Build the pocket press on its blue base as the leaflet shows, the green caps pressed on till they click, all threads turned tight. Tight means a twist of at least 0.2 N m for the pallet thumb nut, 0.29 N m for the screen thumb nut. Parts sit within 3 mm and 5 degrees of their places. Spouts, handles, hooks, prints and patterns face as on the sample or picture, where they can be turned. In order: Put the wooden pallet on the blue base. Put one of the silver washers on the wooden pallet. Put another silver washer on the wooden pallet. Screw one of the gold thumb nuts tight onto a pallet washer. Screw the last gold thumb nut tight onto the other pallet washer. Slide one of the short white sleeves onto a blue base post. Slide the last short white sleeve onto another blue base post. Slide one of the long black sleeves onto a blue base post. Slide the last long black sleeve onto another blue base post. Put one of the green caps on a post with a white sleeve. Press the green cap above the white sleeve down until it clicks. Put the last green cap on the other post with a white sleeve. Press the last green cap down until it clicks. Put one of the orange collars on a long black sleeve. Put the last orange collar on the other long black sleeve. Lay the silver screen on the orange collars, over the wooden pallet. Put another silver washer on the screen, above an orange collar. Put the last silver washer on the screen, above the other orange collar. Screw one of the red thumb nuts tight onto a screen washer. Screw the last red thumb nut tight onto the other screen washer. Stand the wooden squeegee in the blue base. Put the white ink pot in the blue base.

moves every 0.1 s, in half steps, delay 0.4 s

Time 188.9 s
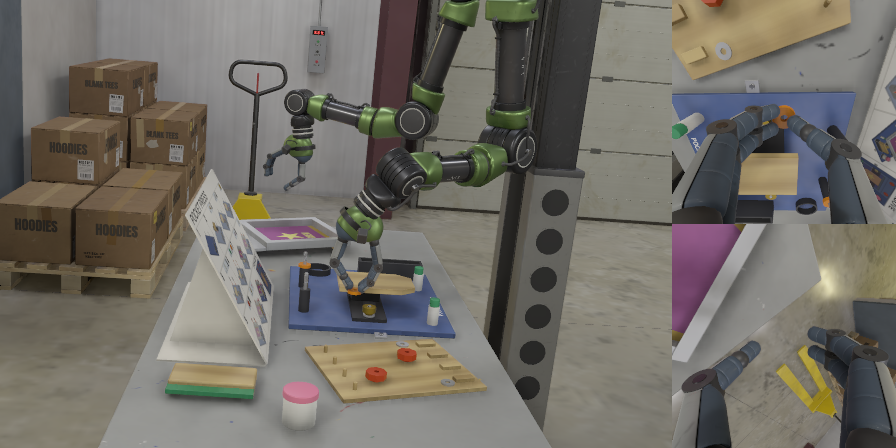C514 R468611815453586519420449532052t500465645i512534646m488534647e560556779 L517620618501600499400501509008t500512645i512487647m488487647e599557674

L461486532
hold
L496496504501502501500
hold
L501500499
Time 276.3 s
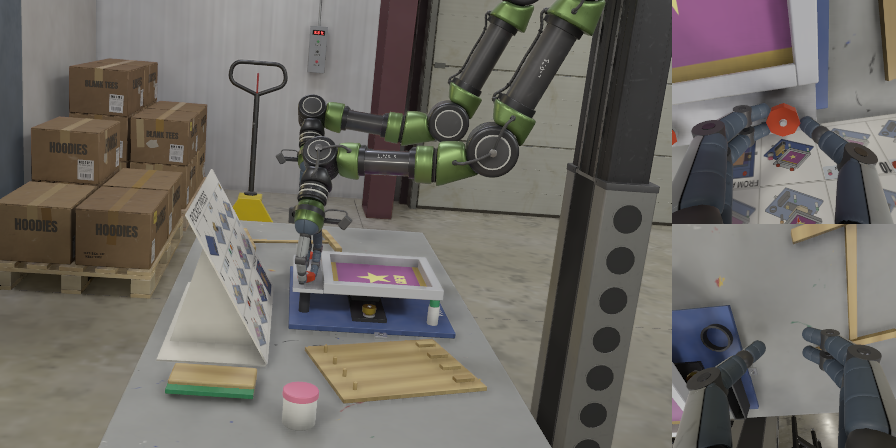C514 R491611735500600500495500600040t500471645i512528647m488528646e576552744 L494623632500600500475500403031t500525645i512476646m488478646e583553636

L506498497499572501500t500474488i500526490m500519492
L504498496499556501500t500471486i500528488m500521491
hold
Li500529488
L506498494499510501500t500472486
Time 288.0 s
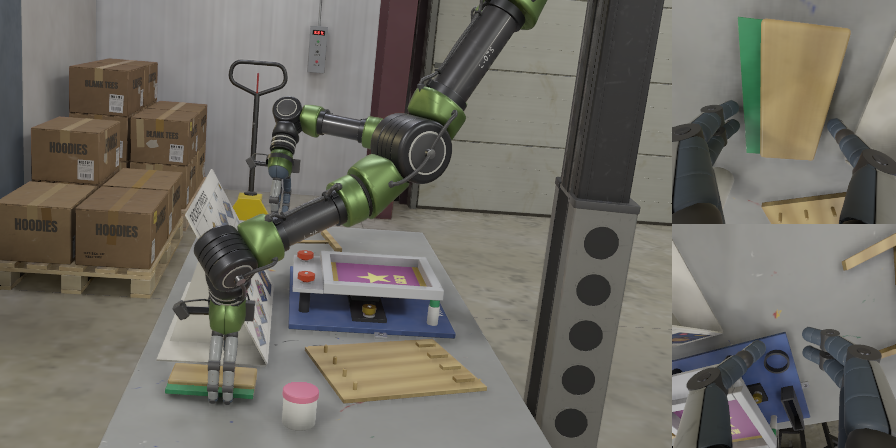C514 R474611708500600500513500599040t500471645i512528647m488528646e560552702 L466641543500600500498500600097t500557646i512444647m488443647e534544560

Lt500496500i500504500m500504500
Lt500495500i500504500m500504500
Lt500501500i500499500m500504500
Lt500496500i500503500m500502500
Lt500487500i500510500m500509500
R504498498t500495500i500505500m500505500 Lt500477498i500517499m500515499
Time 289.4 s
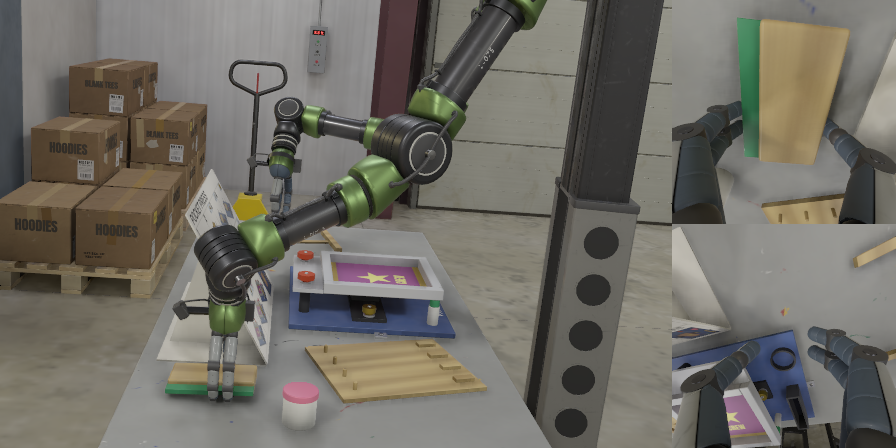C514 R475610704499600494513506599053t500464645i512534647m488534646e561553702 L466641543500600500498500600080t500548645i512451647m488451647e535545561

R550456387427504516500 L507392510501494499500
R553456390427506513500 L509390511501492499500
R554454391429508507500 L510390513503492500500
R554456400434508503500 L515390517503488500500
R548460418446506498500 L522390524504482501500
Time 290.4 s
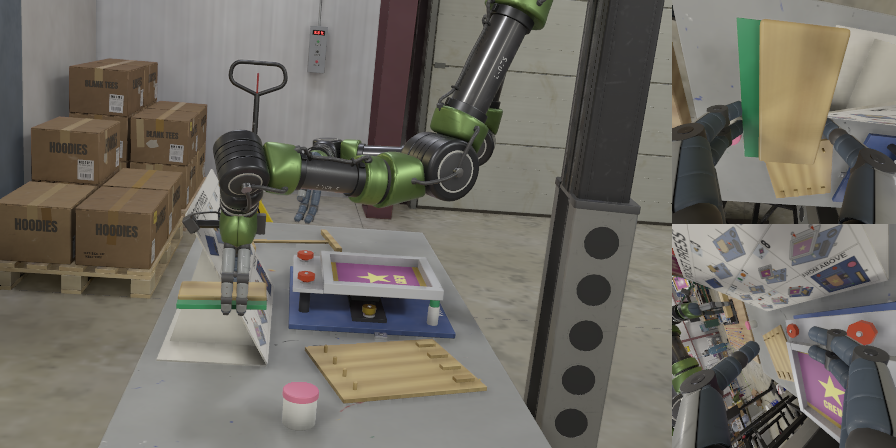C514 R491595661482559421509581559054t500464645i512535647m488535646e585558695 L468604546500600502489498599080t500548645i512451647m488451647e547552567

L569458590516448507500
L576488606517446508500
L582512620519450509500
L581524627519460512500
L577530631519476512500
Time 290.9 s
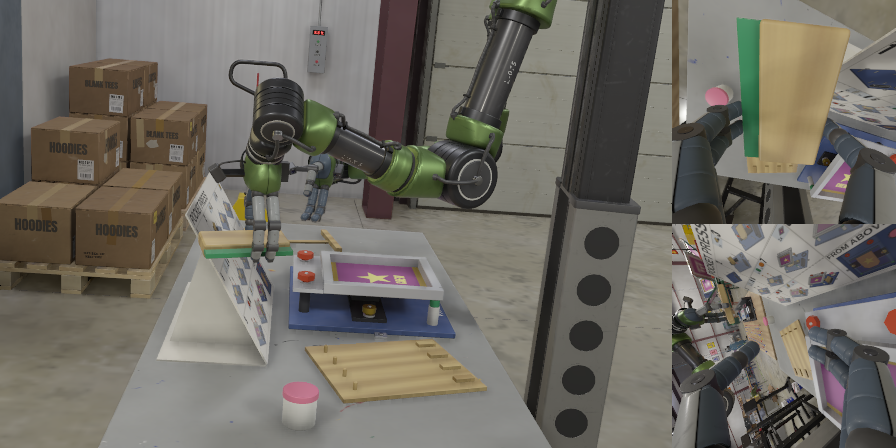C514 R493592656481550416511586549054t500464645i512535647m488535646e588559694 L476585556497600507467492594080t500548645i512451647m488451647e557556573

L569532633520492514500
L561532636520510514500
L551534637520526514500
L544534639520544511500
L537534641520558511500
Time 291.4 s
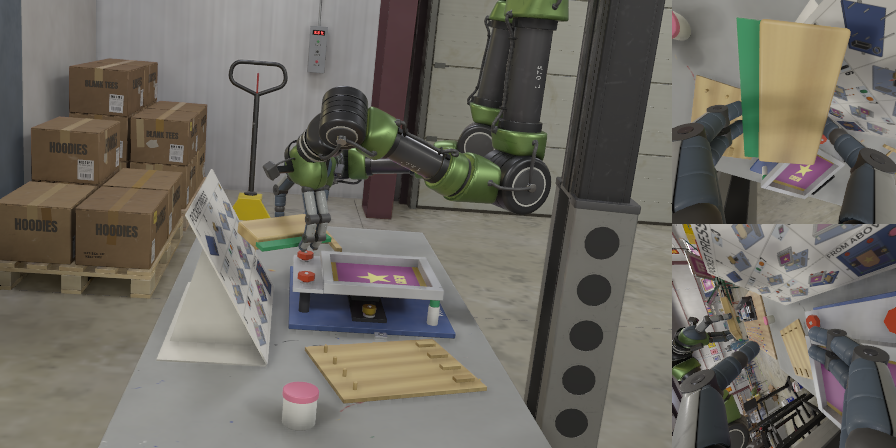C514 R494592657481550415511587549054t500464645i512535647m488535646e588559694 L490586578487598516441479578080t500548645i512451647m488451647e585559586

L530534639521572509500
L523532638521580507500
L516530631521586504500
L511526624520586502500
L508520602518574501500
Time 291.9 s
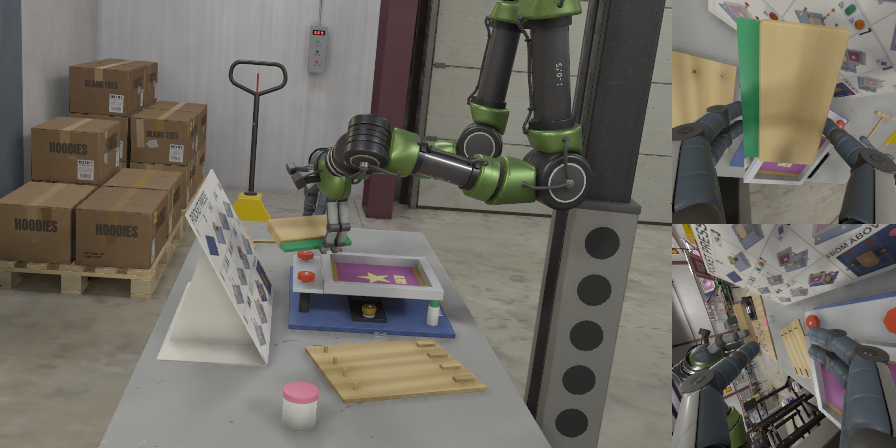C514 R494592657481550415511587549054t500464645i512535647m488535646e588559694 L500593605484594531457465583080t500548645i512451647m488451647e601556587

L507512576513558501500
L504506545508536500500
hold
hold
hold
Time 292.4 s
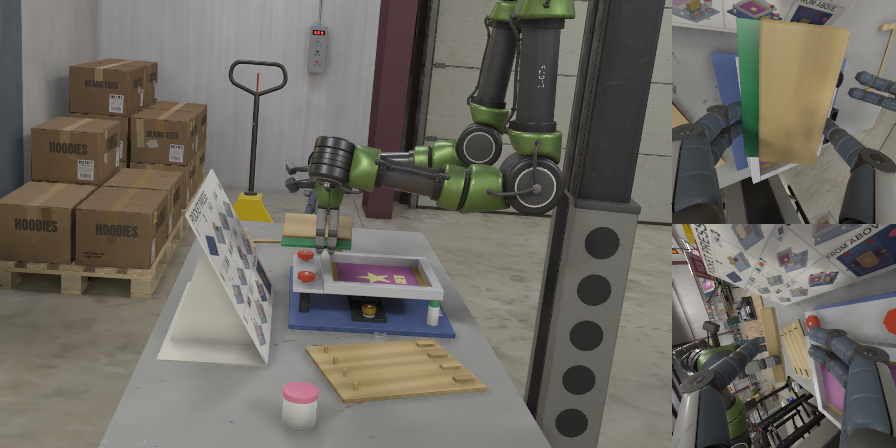C514 R493592657481550415511587549054t500464645i512535647m488535646e588559694 L504599631503589546505453588080t500548645i512451647m488450647e587558583

L503498500
hold
R500500497t500504500i500496500m500496500 L501498501501500501500
R498506487i500495500m500495500
R497514475500500497500t500505500i500495500
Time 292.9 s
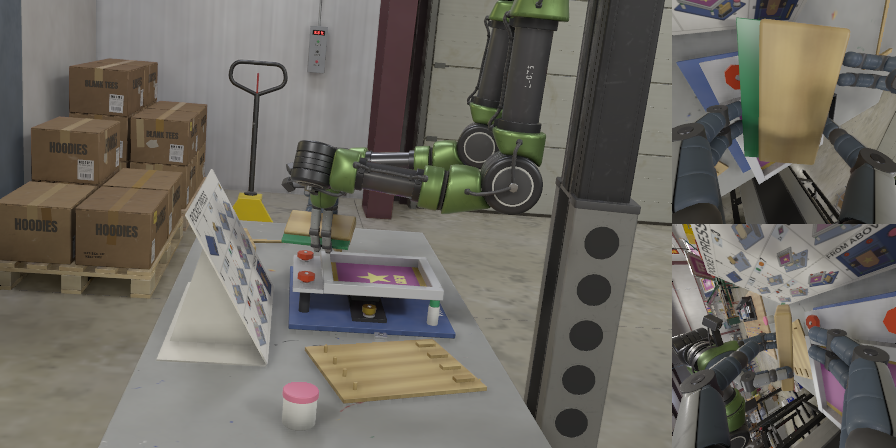C514 R494592657481550415511587549054t500464645i512535647m488535646e588559694 L504600637511587548518450585080t500548645i512450647m488450647e581559583

R495520465498502496500t500504500i500495500m500495500
R495522462t500504500i500495500m500495500
R496520466500502497500t500504500i500495500m500495500
R497516472t500504500i500495500m500495500
R498512476t500504500i500495500m500495500
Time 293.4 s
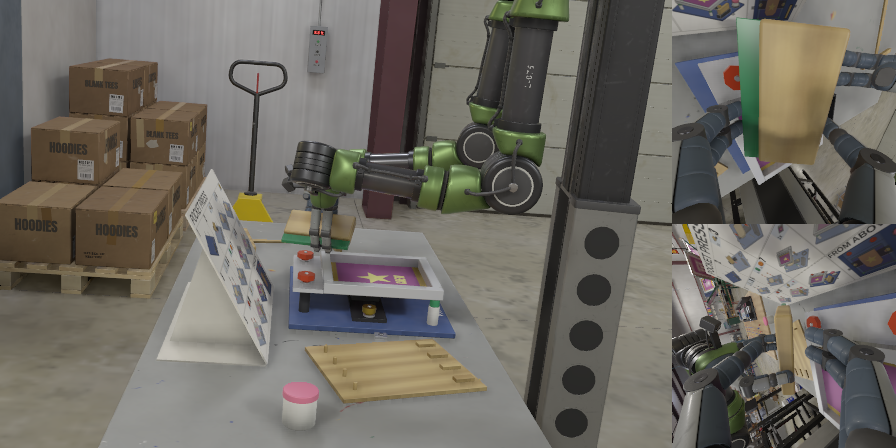C514 R493593655482550415511587549045t500468645i512530647m488531646e588559694 L504600637510587549519450585080t500548645i512450647m488450647e581559583

R498508482t500504500i500495500m500495500
Rt500504500i500495500m500495500
Rt500504500i500495500m500495500
R501500499t500504500i500495500m500495500
Rt500504500i500495500m500495500
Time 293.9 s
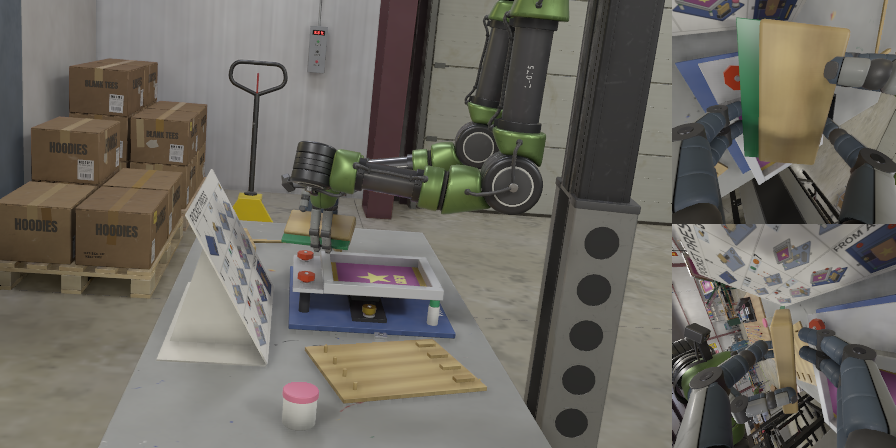C514 R492597648482550415514586548032t500474645i512523647m488523646e586559694 L504600637510587549519450585080t500548645i512450647m488450647e581559583

Rt500504500i500495500m500495500
Rt500501500i500495500m500501500
Rt500511496i500491497m500491497
Rt500523489i500482492m500481492
Rt500532482i500475487m500474487
Rm500475488
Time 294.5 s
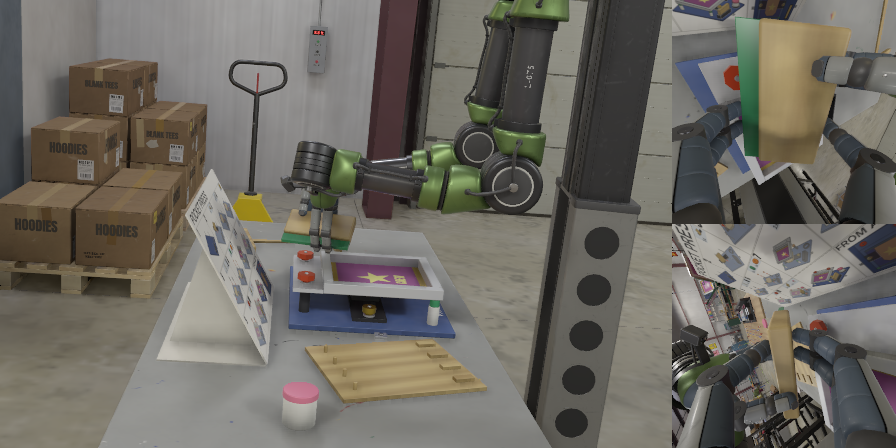C514 R491598647482550415513586548020t500480645i512516647m488517647e586559694 L504600637510587549519450585080t500548645i512450647m488450647e581559583

Ri500475487m500474488 Lt500482499i500516500m500515500
Lt500494500i500505500m500505500
Rt500530484 L503498497t500501500i500499500m500499500
Lt500502500i500498500m500498500
L503496497t500503500i500497500m500497500
L503494497t500504500i500496500m500496500
L501490496t500510500i500492500m500492500
L500478489t500508500i500495500m500494500
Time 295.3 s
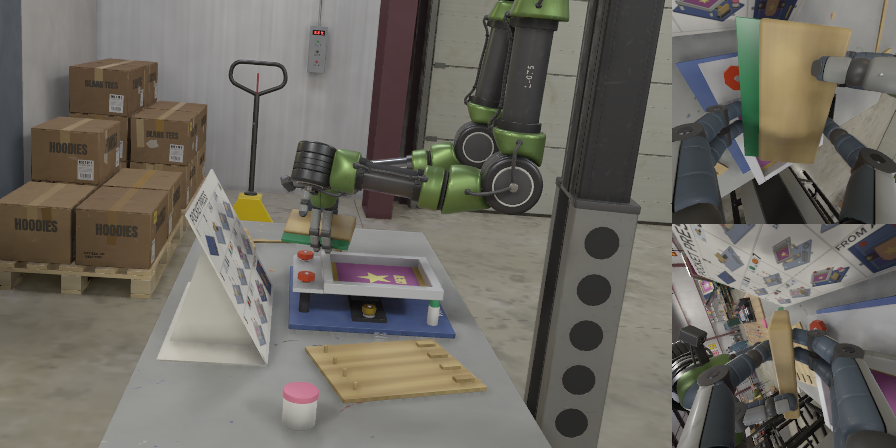C514 R491598647482550416514586549016t500482644i512515646m488515646e586559694 L504600637510587549519450585083t500549645i512449647m488449647e581559583

L497466477m500497500
L495458459497498500500
R504498498 L494460439494494500500
R514492491502496510500 L495480412490486502500
R528484482505490521500 L497506387487480502500
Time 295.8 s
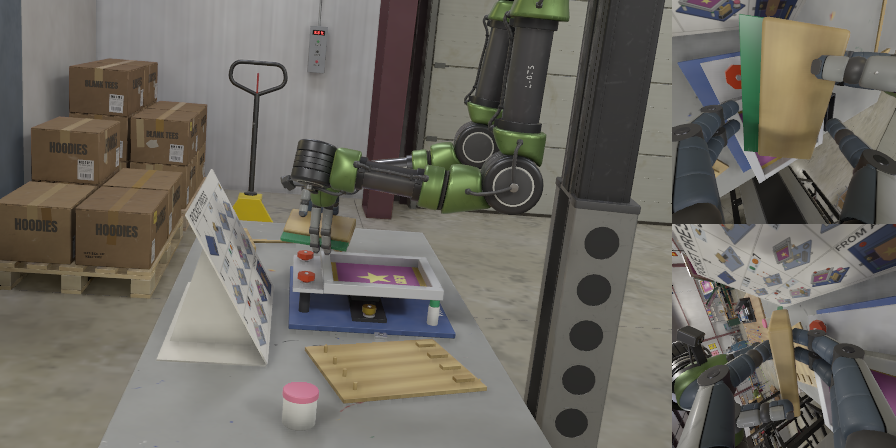C514 R491598647482550416513586549016t500482644i512515646m488516646e586559694 L504599636510587549519450584099t500558645i512442647m488442647e581559583

R553474471511480541500 L498526368482474502500
R575464459515472556500 L500538359482472502500
R590460456520466569500 L498542354479470502500
R598460458520462575500 L499546353479470499500
R601466464523462577500 L497546353477470501500
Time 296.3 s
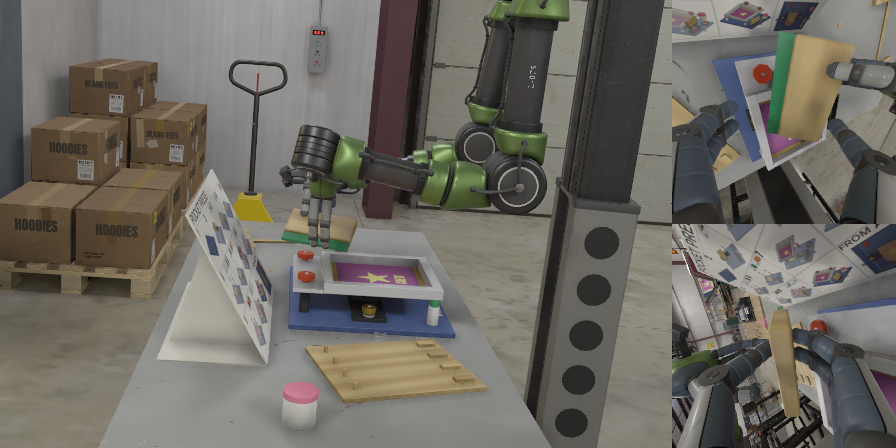C514 R493597647481550416509586550016t500482644i512515646m488516646e587559694 L502593623507588546514453587101t500559645i512442647m488441647e582559584

R600470471526460577500 L497548353477470498500
R599478481527460576500 L495546352477470498500
R596482489530460576500 L495548352477470498500
R593488498531460574500 L497546350477470495500
R591492506534460574500 L497546350477470495500
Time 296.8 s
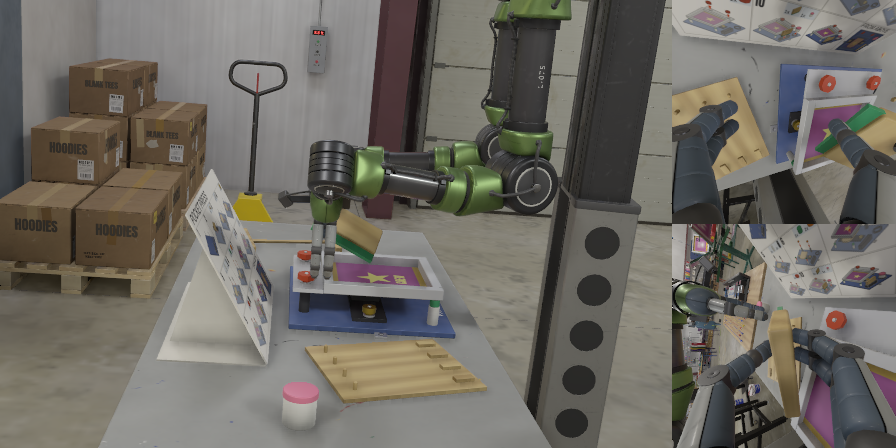C514 R508591639476552418462573558016t500482644i512515646m488515646e600559693 L501601595499593536497464593101t500559645i512442647m488441647e585559586

R585498518537458571500 L497546350477470495500
R580504526540456568500 L495546352479470493500
R573508537543454566500 L495546352479470493500
R570512545545454563500 L495546352480470492500
R563516555548452560500 L494546353479470491500
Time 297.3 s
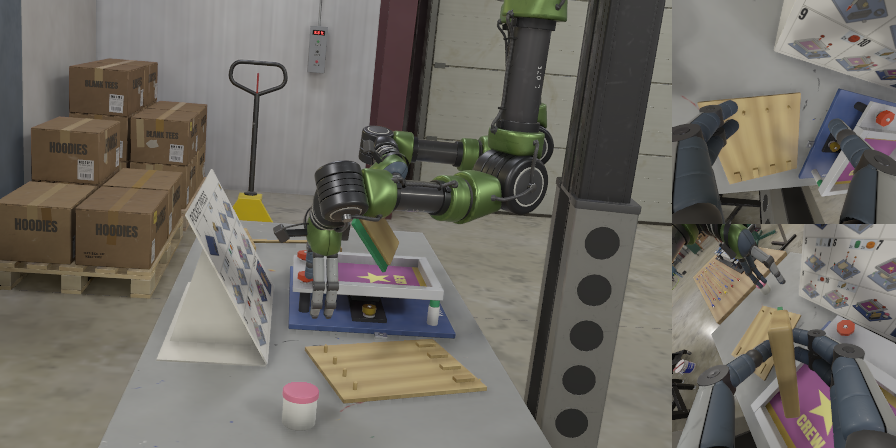C514 R526588636469555423420529553016t500482644i512515646m488515646e616556695 L500611566495597522477477595101t500559645i512442647m488441647e580559584

R559518565551450557500 L494544359480472492500
R553520575555448553500 L496536380483476492500
R550520584556448548500 L499528408486482495500
R545522592559446543500 L500516445490488496500
R542522601562444537500
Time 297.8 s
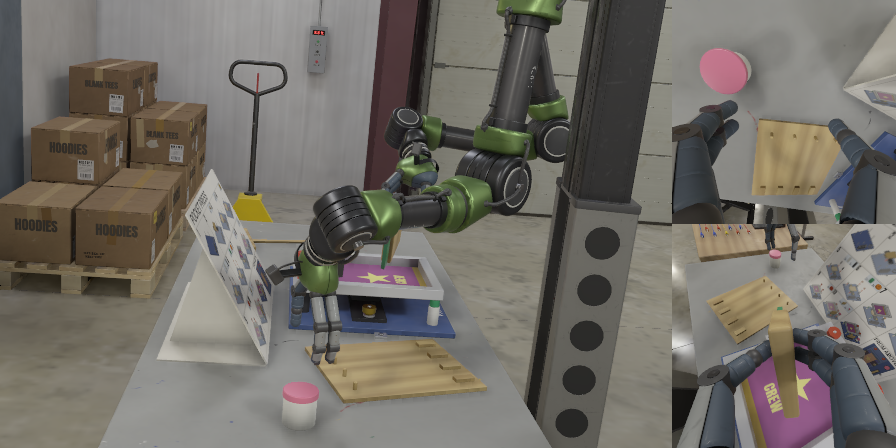C514 R541590643465562430406478527016t500482644i512515646m488515646e629552697 L499620537497600509457491590101t500559645i512442647m488441647e571558576

R538522608564442531500
R534520612566442527500
R530520617567440520500
R527518617567438514500
R521518614565436507500
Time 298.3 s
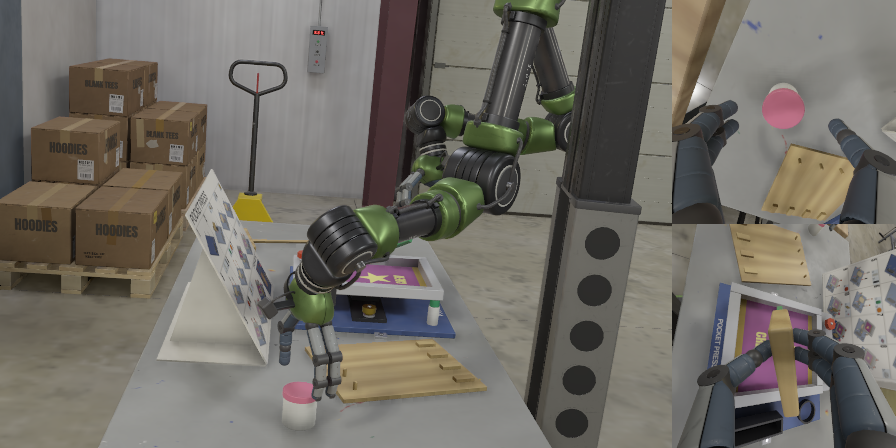C514 R550595659466575443418447480016t500482644i512515646m488515646e640546699 L498626520500600500447500585101t500559645i512442647m488441647e565556568

R517520610564436500500
R509522603561434494500
R502528593558430489500t500529485i500474487m500474487
R492536572549428483500
R484546551542428479500
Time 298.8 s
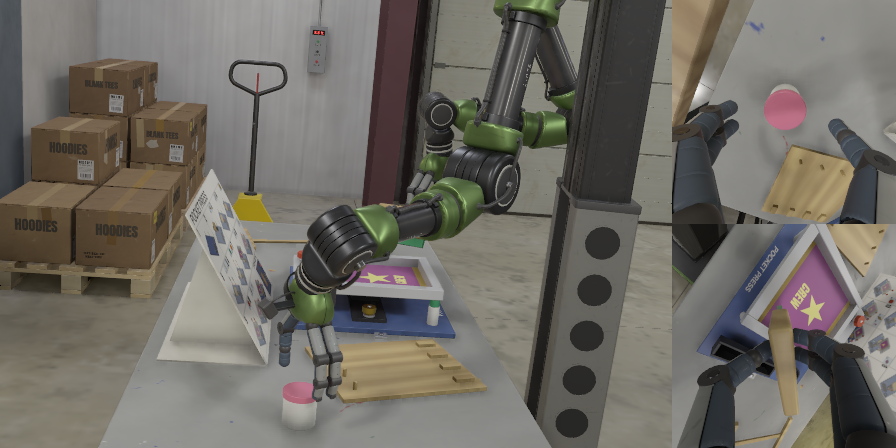C514 R556599681474591466444458429016t500482644i512515646m488515646e646542701 L498626520500600500446500584101t500559645i512442647m488441647e565556568

R479546530528438480500
R479540513519450483500
R486526503
R493514499506484494500
R499504499501494499500
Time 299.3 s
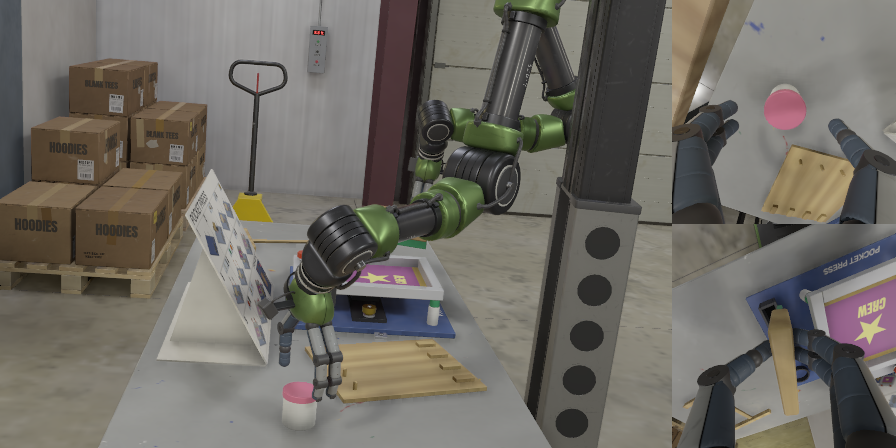C514 R557605699491599493483491402016t500482644i512515646m488515646e643544704 L498626520500600500446500584101t500559645i512442647m488441647e565556568

L503498500
R501498501
hold
hold
R501502501499502504500
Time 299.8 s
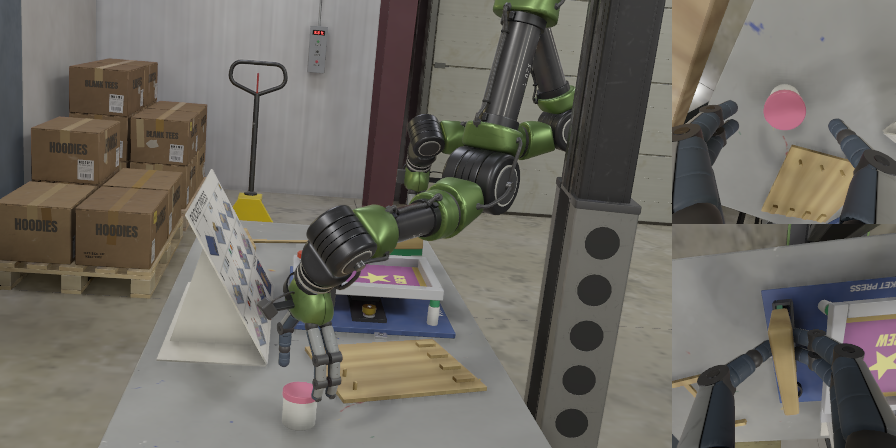C514 R554611700501600500505500400016t500482644i512515646m488515646e638547705 L498626520500600500446500584101t500559645i512442647m488441647e565556568

R500506500496502507500
R501512499493502510500
R501516499493504510500
R503520500495502509500m500473486
R501522501
R501528501497500503500
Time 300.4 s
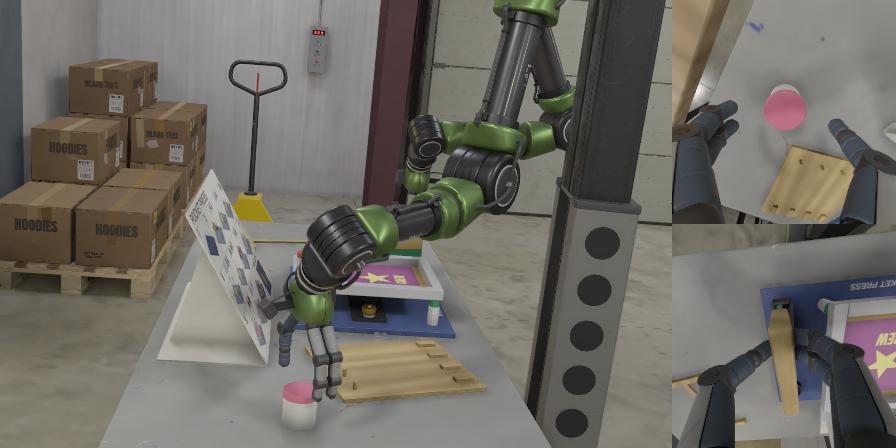C514 R554611700499600499504499400016t500482644i512515646m488515646e638546705 L498626520500600500446500584101t500559645i512442647m488441647e565556568

R501534501
R501538501
R501542501
R501536501
R501530501
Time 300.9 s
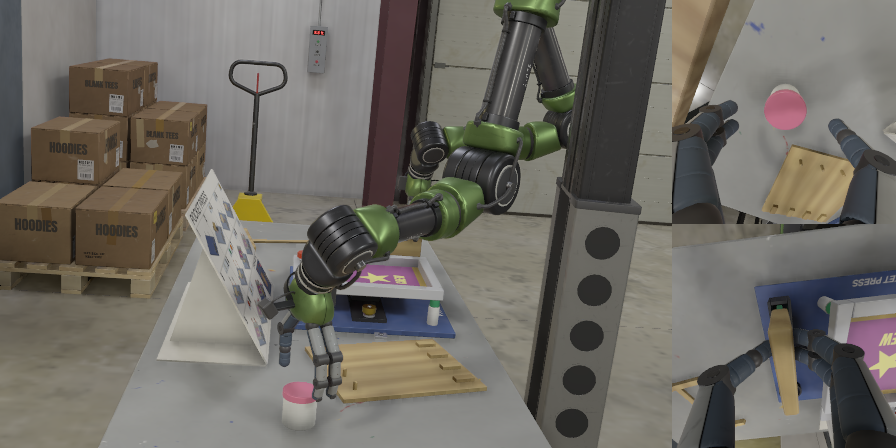C514 R554616700495600496503496400016t500482644i512515646m488515646e640545704 L498626520500600500446500584101t500559645i512442647m488441647e565556568

R501520501
R501512501
hold
R503502500
hold
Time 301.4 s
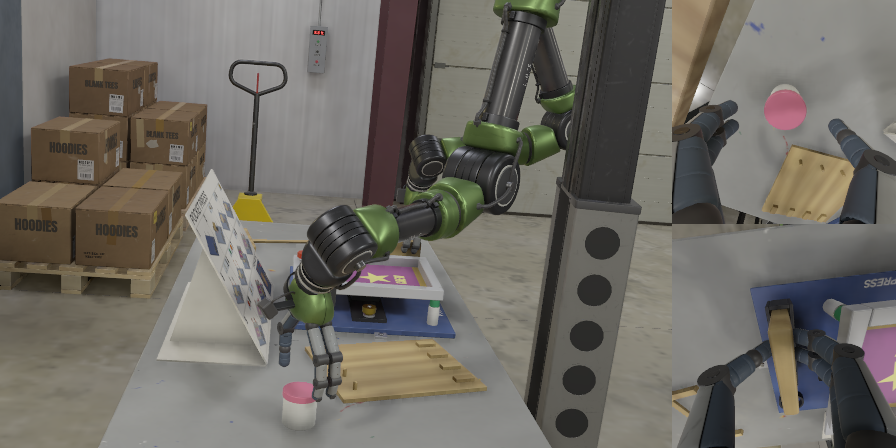C514 R554623700495600496503496400016t500482644i512515646m488515646e639546703 L498626520500600500446500584101t500559645i512442647m488441647e565556568

hold
hold
Rt500522490i500480490m500479490 L501514501t500495500i500504500m500504500
Rt500508497i500493497m500492497 L499530501
R501496501t500499500i500501500m500501500 L499542501t500494500i500505500m500504500
Rt500498500i500502500m500502500 L499544501501500501500t500494500i500505500m500505500
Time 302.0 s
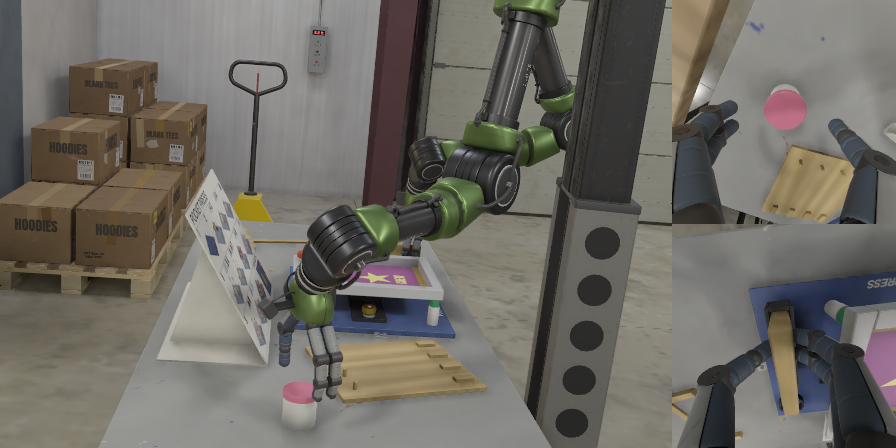C514 R554625700495600496503496400016t500482644i512515646m488515646e639546703 L498626520500600500446500584101t500559645i512442647m488441647e565556568

Rt500497500i500503500m500503500 L501540501t500494500i500505500
R501496501t500497500i500504500m500504500 L501534501t500494500i500505500m500505500
R501488501t500487501i500513500m500513500 L501526501t500494500i500505500m500505500
R500476503500502500500t500490501 L501520501t500495500i500505500m500505500
R496462510500504500500t500493501m500509500 L500512500t500495500i500505500m500505500
